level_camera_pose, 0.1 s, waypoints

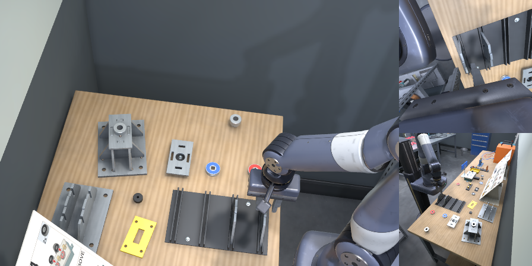R 227 1156 620, 0 100 0, -99 0 12, 28. Base. Camera 2092, 5 81 58, 100 -6 0
R557789405500600500401500512028 B500500500

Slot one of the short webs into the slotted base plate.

R557791405500600500401500512028
